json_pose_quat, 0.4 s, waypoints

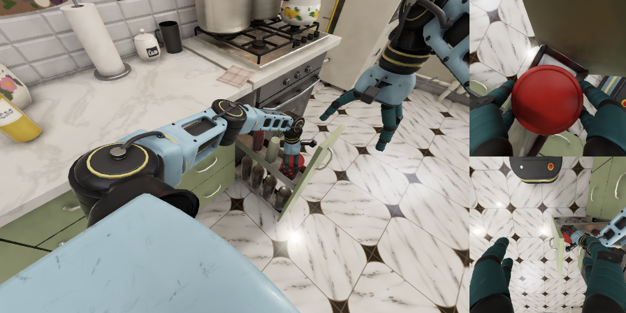R 516 95 953, 0 0 -100, 0 100 0, 112, tips 19 -66 131, 19 66 131, -19 66 131, -19 -66 131. L 620 230 591, 13 -23 -97, -87 -50 0, 92, tips 19 53 131, 19 -55 131, -19 -51 131, -19 50 131. Camera 105 57 1226, 42 46 -79, 74 -68 0
{"right": {"position": [0.516, 0.095, 0.953], "rotation": [0.001, 0.000, -1.000, 0.001], "gripper": 0.112, "thumb": [0.019, -0.066, 0.131], "index": [0.019, 0.066, 0.131], "middle": [-0.019, 0.066, 0.131], "ring": [-0.019, -0.066, 0.131]}, "left": {"position": [0.620, 0.230, 0.591], "rotation": [0.066, 0.859, -0.495, 0.115], "gripper": 0.092, "thumb": [0.019, 0.053, 0.131], "index": [0.019, -0.055, 0.131], "middle": [-0.019, -0.051, 0.131], "ring": [-0.019, 0.050, 0.131]}}

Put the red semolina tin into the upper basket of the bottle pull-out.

{"left": {"gripper": 0.112, "thumb": [0.019, 0.066, 0.130], "index": [0.019, -0.066, 0.131], "middle": [-0.019, -0.066, 0.131], "ring": [-0.019, 0.067, 0.131]}}
